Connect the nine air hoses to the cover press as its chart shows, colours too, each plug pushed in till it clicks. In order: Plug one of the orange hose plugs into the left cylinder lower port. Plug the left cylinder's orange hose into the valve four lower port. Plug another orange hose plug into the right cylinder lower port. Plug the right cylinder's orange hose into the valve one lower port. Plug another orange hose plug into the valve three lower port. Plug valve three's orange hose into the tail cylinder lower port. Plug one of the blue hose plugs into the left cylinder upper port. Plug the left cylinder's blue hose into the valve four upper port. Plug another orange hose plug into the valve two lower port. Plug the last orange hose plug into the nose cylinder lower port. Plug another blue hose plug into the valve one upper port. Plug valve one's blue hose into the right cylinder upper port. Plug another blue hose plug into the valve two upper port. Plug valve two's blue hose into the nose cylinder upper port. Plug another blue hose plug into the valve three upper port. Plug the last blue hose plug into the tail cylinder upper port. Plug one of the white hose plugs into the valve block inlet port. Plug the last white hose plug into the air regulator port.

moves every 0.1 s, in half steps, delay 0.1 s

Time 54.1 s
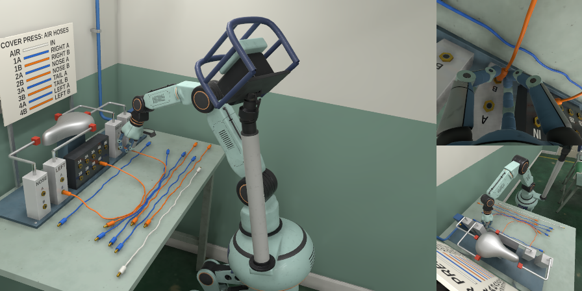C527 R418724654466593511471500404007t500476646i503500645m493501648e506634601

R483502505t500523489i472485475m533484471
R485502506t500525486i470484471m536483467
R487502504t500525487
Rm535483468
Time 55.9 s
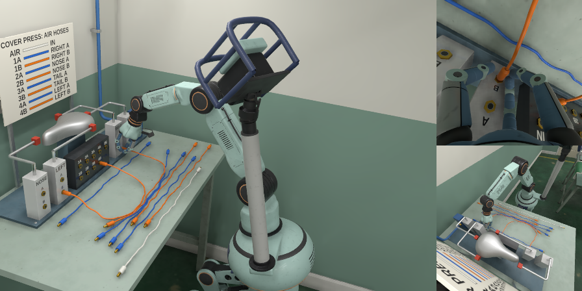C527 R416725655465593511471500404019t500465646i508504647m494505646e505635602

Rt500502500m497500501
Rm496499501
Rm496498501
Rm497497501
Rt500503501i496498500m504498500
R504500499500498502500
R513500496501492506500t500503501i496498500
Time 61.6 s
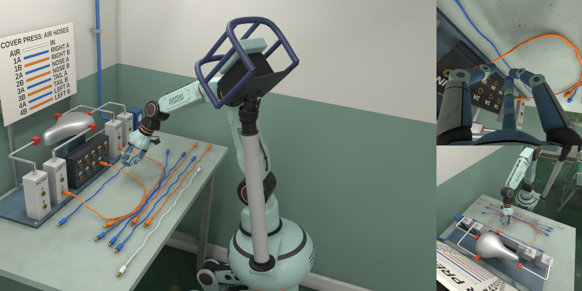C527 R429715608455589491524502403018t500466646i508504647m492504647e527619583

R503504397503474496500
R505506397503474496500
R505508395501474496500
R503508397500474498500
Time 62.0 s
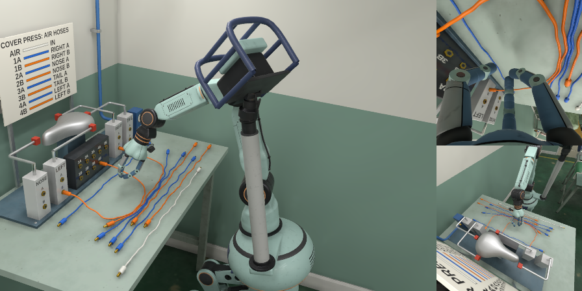C527 R431716585460591485543504410018t500466646i508504647m492504647e531618580

R503510397500474498500
R503512397502474498500
R503512397502474498500
R503516397501474496500
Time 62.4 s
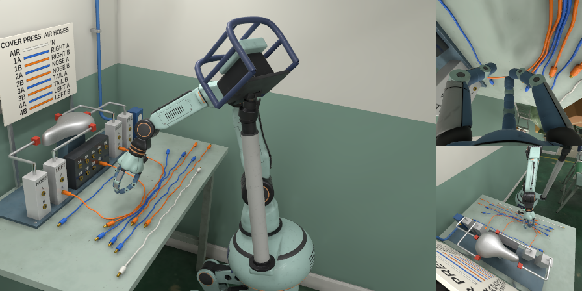C527 R432719562465592480560505420018t500466646i508504647m492504647e530618578

R504518401501474496500
R504518415502478498500
R505518434500484500500
R503514456
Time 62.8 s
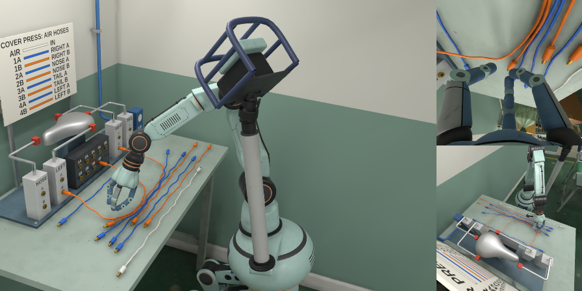C527 R433722542471593476573505432018t500466646i508504647m492504647e525619576

R502510474
R500504488500500500500
hold
hold
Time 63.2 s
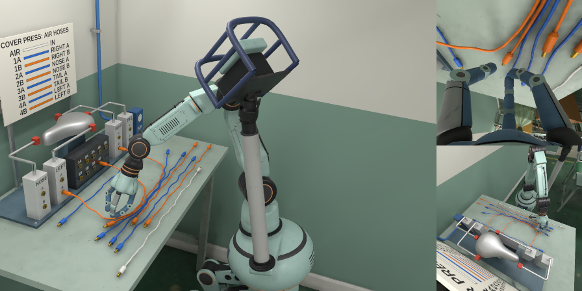C527 R434724537471593475574505433018t500466646i508504647m492504647e522620574

hold
hold
R505516497
R507534493
R505546495
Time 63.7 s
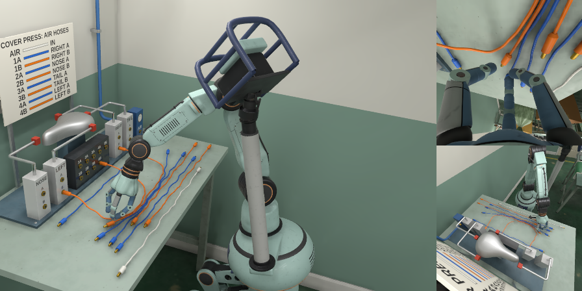C527 R434726536471593475574505433018t500466646i508504647m492504647e522620574

R503548496
R502538498
R500524500
R498516500
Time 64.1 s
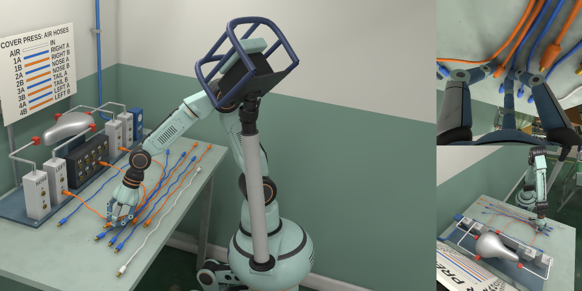C527 R435735536471593475574505433016t500466646i504502645m491504647e518622573

hold
hold
hold
hold
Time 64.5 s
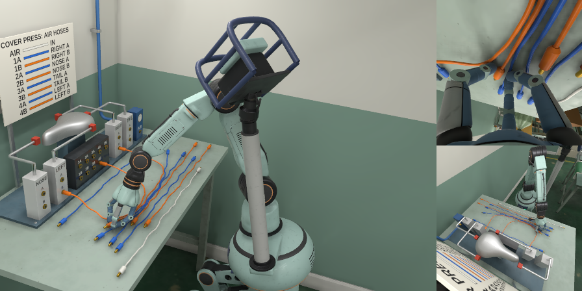C527 R435735536471592475574505433015t500466646i502501643m490505647e517622573

R496504497t500503500i503501503m505498499
R495500495t500505500i501501503m506497499
R495502495t500505500m507497499
R496506497t500505500i500501503m508497499
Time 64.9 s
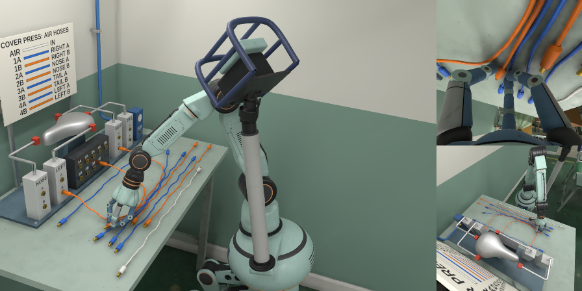C527 R435735535471593475574505433013t500470647i502500644m491504648e517622573

R496508497t500505500i499501502m509496498
R496510497t500502500i499501502
Rt500505499i497499499m513494493
Rt500517493i484492488m527487481
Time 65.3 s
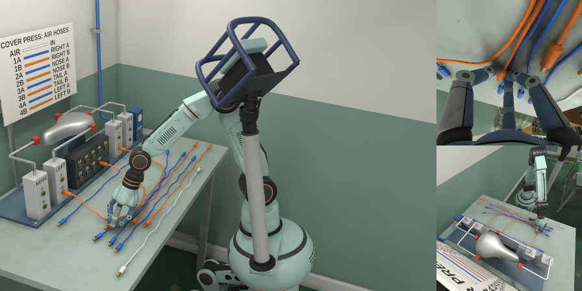C527 R435735535471592475574505433010t500473647i501499645m491503650e517623573

Rt500526487i474487477m536481468
R496510499t500528485i471485472m539480463
Ri471485473m539480464
Rt500526487
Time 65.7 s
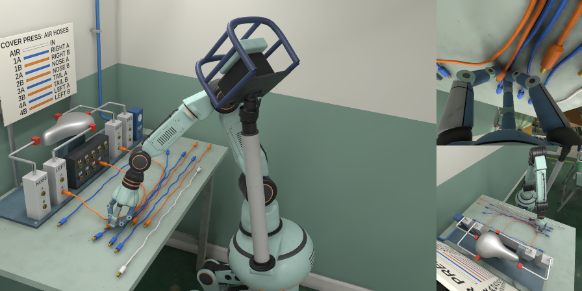C527 R435735535471592475574505433006t500476645i500499644m492501649e517623573

hold
hold
R498496498
R496482499500502500500
R493466503500510500500
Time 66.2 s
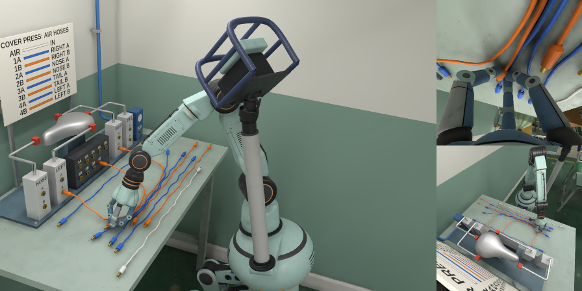C527 R435735535471593475574505433005t500477645i501499645m493501649e517622573

R490454511498520498500
R485448520498528498500
R477444531500534498500
R473446538500536498500
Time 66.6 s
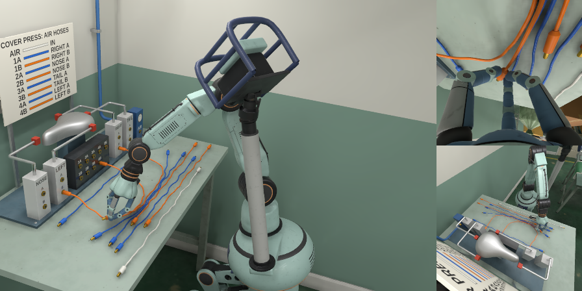C527 R432726538469593479564504424005t500477645i501500645m493502649e521621574

R470452546498534500500
R469460552498534500500
R469468554500536498500
R467478555500536498500
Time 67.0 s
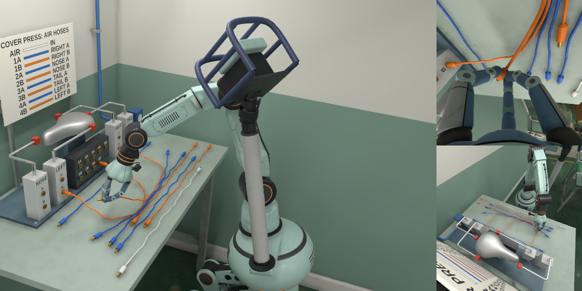C527 R426715548465593486542502409005t500477645i501500645m493502649e524620575

R464484559500534500500
R464490561500534500500
R463496563500536500500
R462506561498536500500
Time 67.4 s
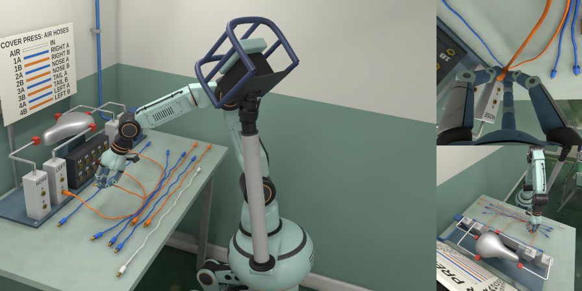C527 R418711561464593496516502401005t500477645i501500645m493502649e521621576

R462512559498536500500
R462522557500534500500
R463530553500534500500
R467536543500534500500
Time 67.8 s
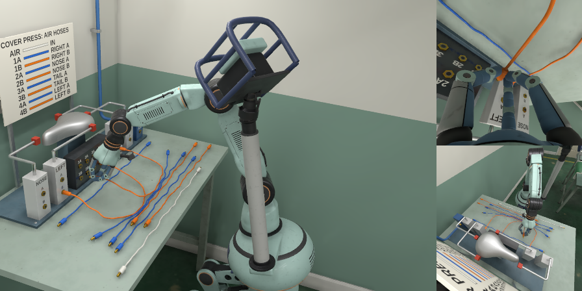C527 R409714574465593504489500401005t500477645i501500645m493502649e513625577

R470540534500530500500
R476540524500518502500
R481534517500508502500
R488524510
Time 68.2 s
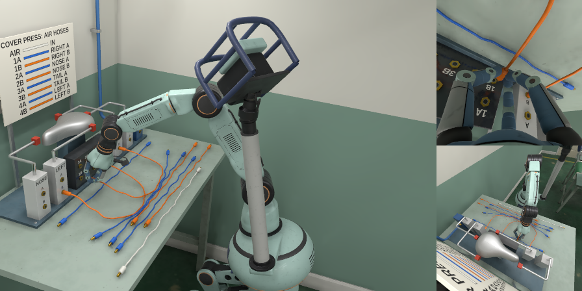C527 R403722582466594510469499405005t500477645i501500645m493502649e504630578

R495516503
R498506500
hold
R500500500
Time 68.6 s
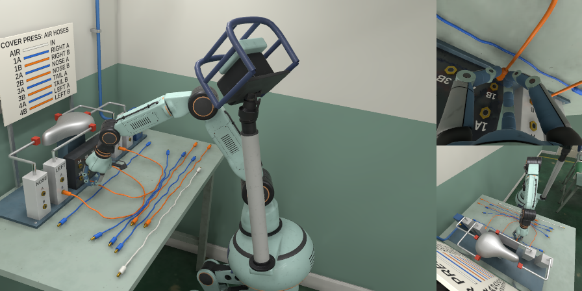C527 R401726583466593511468499405005t500477645i501500645m493502649e502632578

hold
hold
R495490503502498500500
R491484505502496500500
R489488504
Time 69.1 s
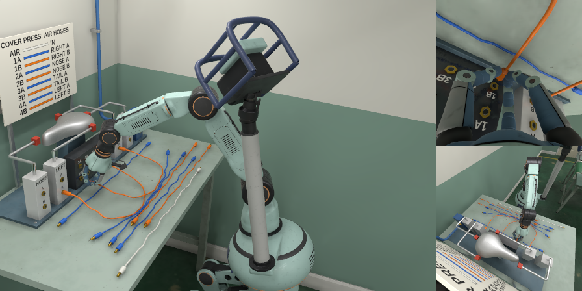C527 R400725583466593511468500405005t500477645i501500645m493502649e502632578

R489496504500498498500
R489500504
R489502504
R491502503
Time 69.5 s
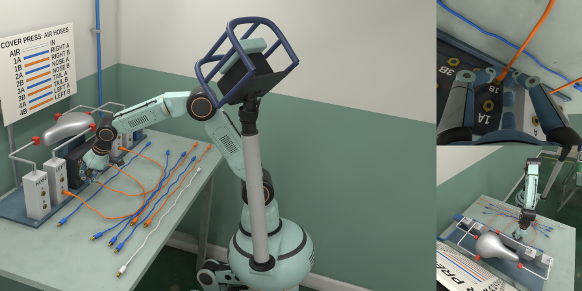C527 R398724584466594511470500405005t500477645i501500645m493502649e500633578

R489500502
R487500504
R485502506i471484472
R483502505500500502500
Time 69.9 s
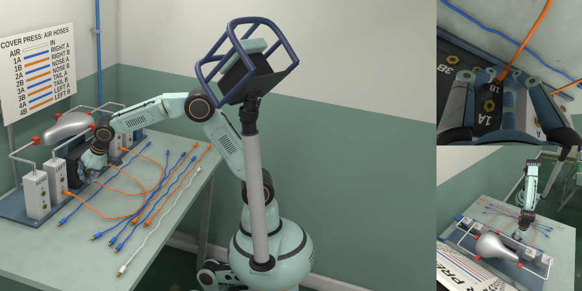C527 R396724585467594511470500405005t500477645i501500645m493502649e498634578

R485504506
R487502504
hold
R491502503
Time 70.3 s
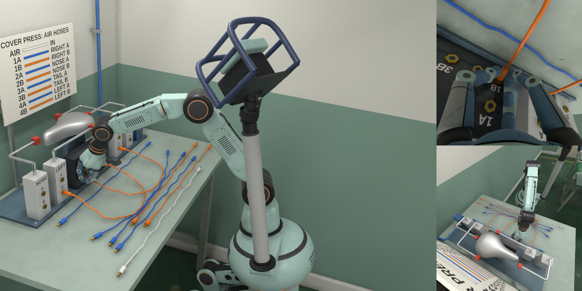C527 R395724585467594511470500405005t500477645i502499645m494502649e497635578

R493500503
hold
R493502503
hold
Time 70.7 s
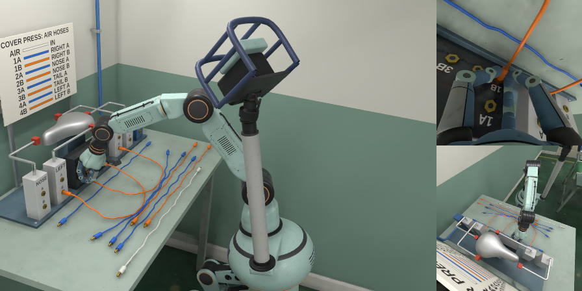C527 R395724585466594511470500405005t500477645i502499645m494502649e498635578

hold
Rt500488500i504504501m505499496
Rt500485500i505505502m498503499
Rt500486499m498503499
Rt500490500m500501498
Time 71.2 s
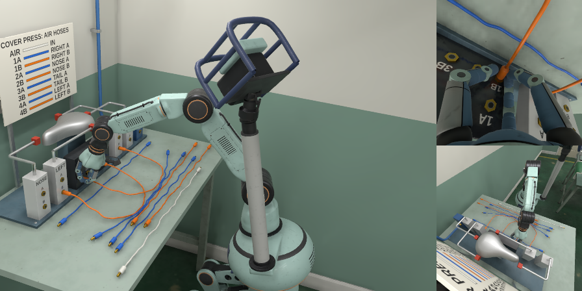C527 R394724586466593511470500405016t500467645i505502646m492503648e497635578

Rt500501501i501501500m501500497
Rt500505502m500500498
Rt500506501m499501498
Rm498501499
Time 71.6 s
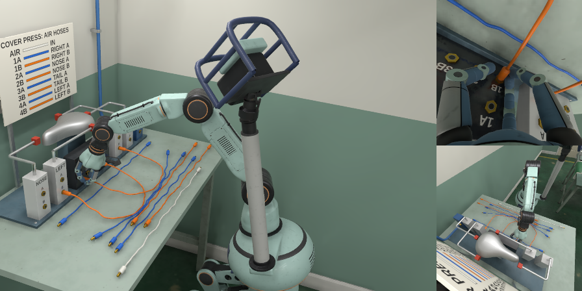C527 R394724586466593511470500405018t500465646i508504647m494504646e497635579

Rm497501500
Rt500501500m495501503
Rm494501504
Rm495500504
R498500500t500503501i495498500m504497500
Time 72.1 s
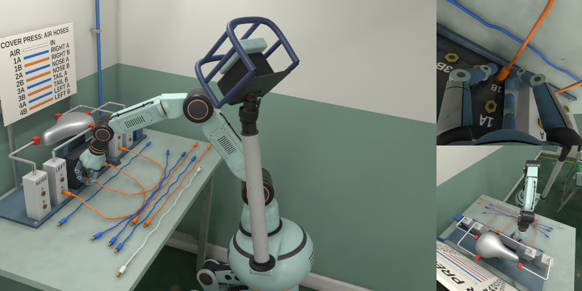C527 R394724586465593511470500405018t500468646i508504647m492505647e498635579

R505500497502496502500
R513500496501492506500t500504501
R521500495502488511500t500505500
R523502498504484513500t500506500
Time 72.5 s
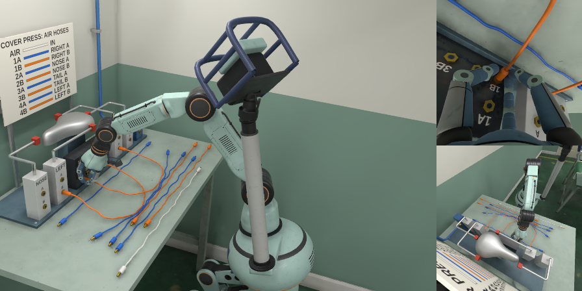C527 R396724585462592510474500403013t500472647i506503648m493503648e500634579

R520502499504482515500t500506500
R514502500502482514500t500506500
R508500501500488510500t500506500
Rt500506500
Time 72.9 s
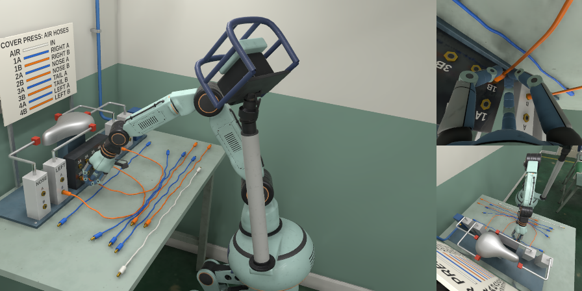C527 R400725585451587506487500401008t500479647i506503648m493503648e506629579

R500500500t500506500
Rt500507497i490495494m511494494
R496500501t500507497i489494494m512494494
R491498503i488494494
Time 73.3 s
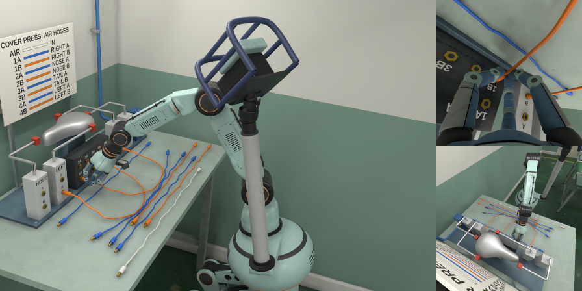C527 R400725585450587506488500401004t500483647i506502648m494503648e507628579

R487498504m511494494
R481498505i488495494
R472500508
R468502511
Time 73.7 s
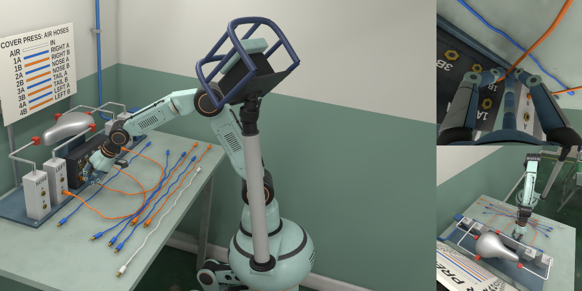C527 R399724585451587506487500401003t500484646i507502648m496504648e506629580

R468502509
R473504506
hold
hold
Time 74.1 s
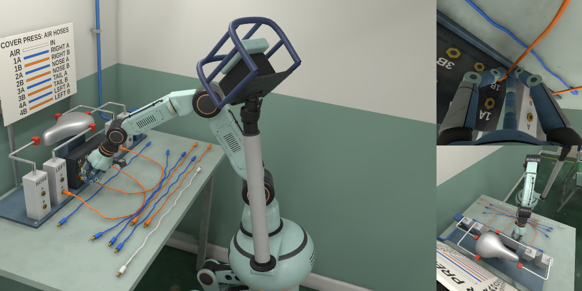C527 R397724586452587506487500401004t500485646i508502649m498506647e504630580

R473506504502498502500
R477506504
R498508498
R517506493t500508497i481493490m505490495
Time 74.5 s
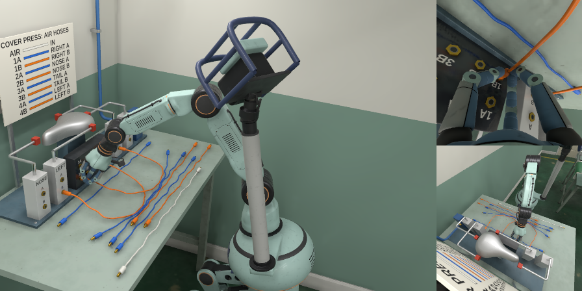C527 R396723586451587507487500401008t500482647i511503650m501506646e504630580

R517506493t500509496i480492489m507490494
Rt500507497i485494492m506492496
hold
hold
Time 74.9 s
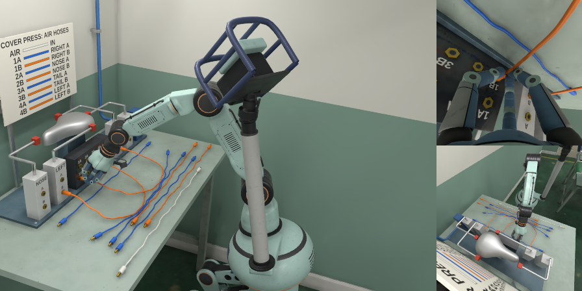C527 R398724586450587507487500401003t500483646i507501649m497503647e506629580

Rt500485499i501504498m497501499
Rt500489497
Rt500489496i500503498
Rt500488500
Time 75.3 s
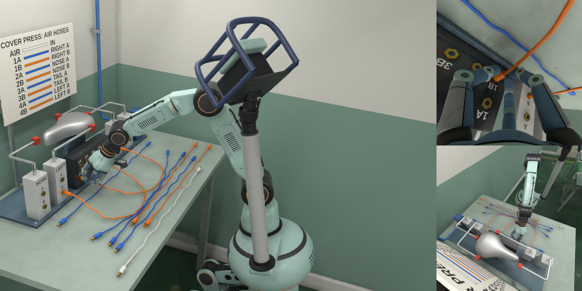C527 R398724585451587507487500401013t500473645i508504647m493504647e506629579

Rt500493502
Rt500496503
hold
hold
hold
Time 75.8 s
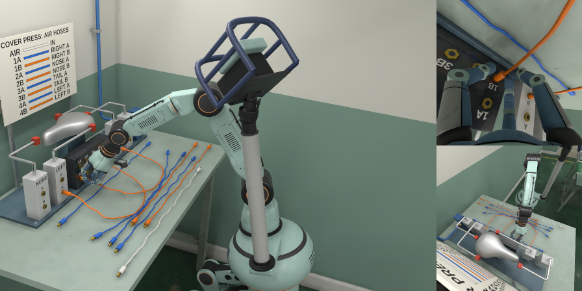C527 R398724585451587507487500401018t500465646i508504647m493504646e506629579

R503490496
R509482493
R524476488500496500500
R537472482500488500500
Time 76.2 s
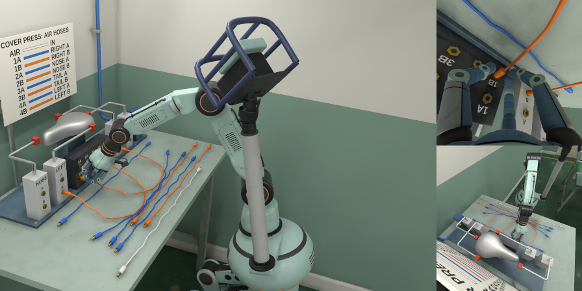C527 R400722584451587506488500401018t500466646i508504647m493504646e508628579

R549472476500478498500
R558478469501470496500
R563486464501464494500
R563490462501464494500
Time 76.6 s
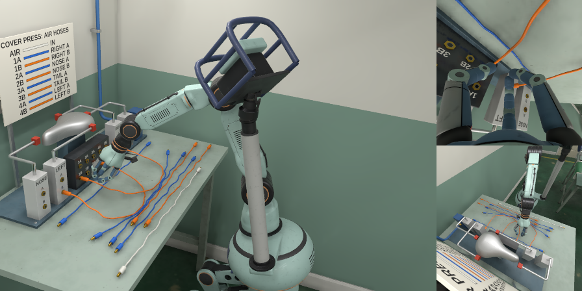C527 R411716578451587498506501400018t500466646i508504647m493504646e518622579

R563492462503464496500
R563496462503464496500
R563500460501464494500
R562502457503464494500
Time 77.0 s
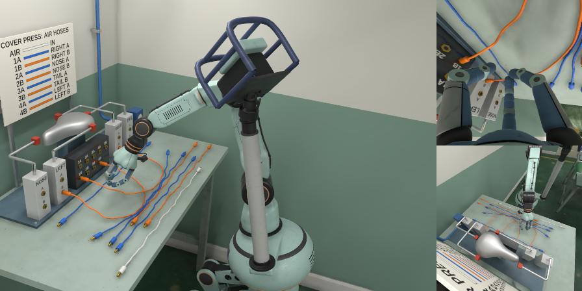C527 R426715570456589487533503406018t500466646i508504647m493504646e529618578

R562504457503464496500
R563506460503464496500
R561508459503464496500
R559510459503464496500
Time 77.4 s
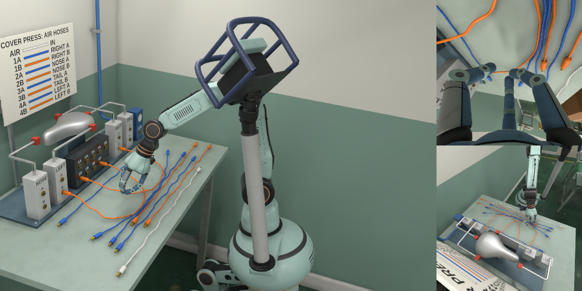C527 R440716560463590478557504418018t500466646i508504647m493504646e537616578

R561514459503464496500
R559514459503464496500
R559518459505464497500
R559520459504466499500
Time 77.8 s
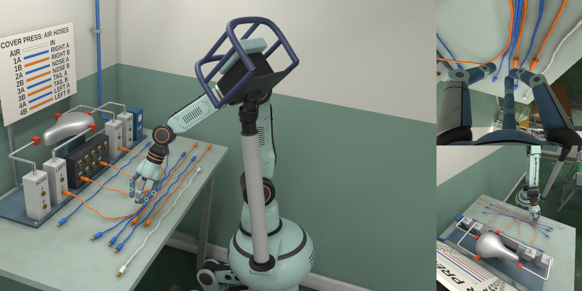C527 R453719551471592472577505436018t500466646i508504647m493504646e543615579

R550520466502470498500
R539518474502476498500
R525516482500488498500
R518512489
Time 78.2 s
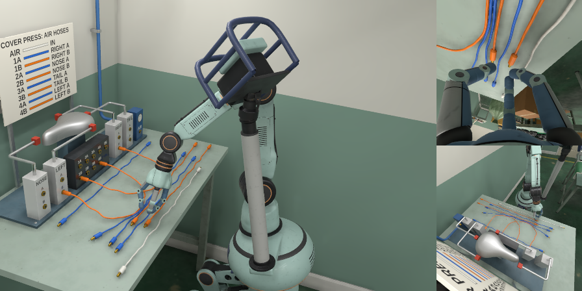C527 R464723544478593469588506453018t500466646i508504647m493504646e546614580

hold
R502502498500500500500
hold
hold
hold
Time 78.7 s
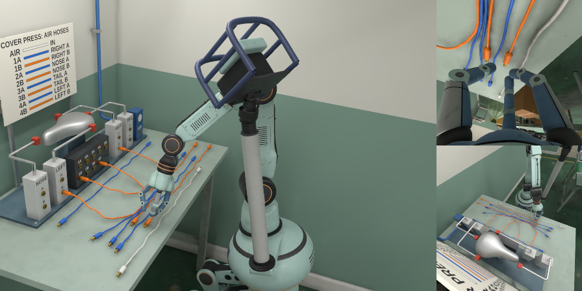C527 R465724543478592469588505454018t500466646i508504647m493504646e547614580

R505516497
R509534493
R509544495
R507544497
